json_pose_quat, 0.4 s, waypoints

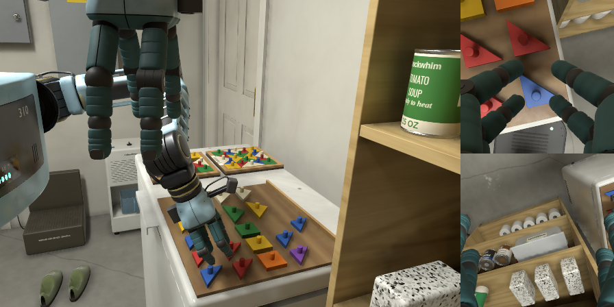R 406 -268 398, 0 0 -100, 0 100 0, 112, tips 19 -66 131, 19 66 131, -19 66 131, -19 -66 131. L 475 5 76, 42 5 -91, 10 -99 0, 23, tips 19 20 131, 19 -19 131, -19 -20 131, -19 20 131. Base. Camera 474 -575 473, 4 95 -32, 100 -3 2
{"right": {"position": [0.406, -0.268, 0.398], "rotation": [0.001, -0.001, -1.000, -0.001], "gripper": 0.112, "thumb": [0.019, -0.066, 0.131], "index": [0.019, 0.066, 0.131], "middle": [-0.019, 0.066, 0.131], "ring": [-0.019, -0.066, 0.131]}, "left": {"position": [0.475, 0.005, 0.076], "rotation": [0.012, -0.975, -0.051, -0.214], "gripper": 0.023, "thumb": [0.019, 0.020, 0.131], "index": [0.019, -0.019, 0.131], "middle": [-0.019, -0.020, 0.131], "ring": [-0.019, 0.020, 0.131]}, "base": [0.000, 0.000, 0.000]}

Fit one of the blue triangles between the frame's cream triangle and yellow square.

{"right": {"rotation": [0.000, 0.000, -1.000, 0.000]}, "left": {"position": [0.475, 0.007, 0.043], "thumb": [0.019, 0.020, 0.132], "ring": [-0.019, 0.019, 0.131]}}
